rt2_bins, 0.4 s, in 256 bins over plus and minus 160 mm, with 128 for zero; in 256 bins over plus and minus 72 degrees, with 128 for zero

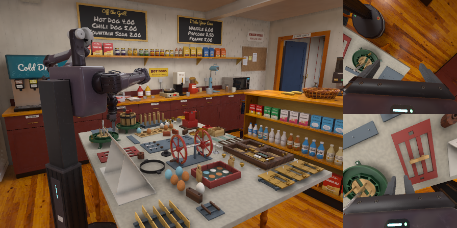R 346 74 168, 0 0 -100, -71 -71 0, 21. L 238 572 401, 0 0 -100, 0 100 0, 110. Base. Camera -731 -1067 621, 84 50 -22, 51 -86 -1

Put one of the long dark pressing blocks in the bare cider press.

0 148 65 128 128 128 111 134 128 126 129 128 128 128 0 128 128 128
